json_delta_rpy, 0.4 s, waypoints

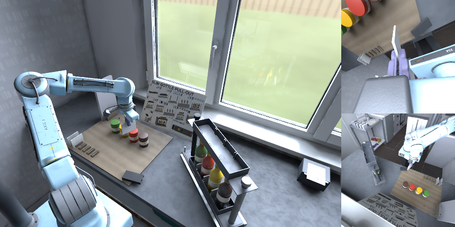R 464 147 269, -1 0 -100, -30 -95 0, 2. Base. Camera -81 -438 886, 69 43 -58, 54 -84 1

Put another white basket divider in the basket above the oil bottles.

{"arm": {"position": {"x": 41.7, "y": -131.4, "z": 58.5}, "rotation": {"roll": -0.2, "pitch": -0.3, "yaw": -7.8}, "grip": 0.00}, "base": {"forward": 0.0, "left": 0.1, "turn_left": 0.0}}
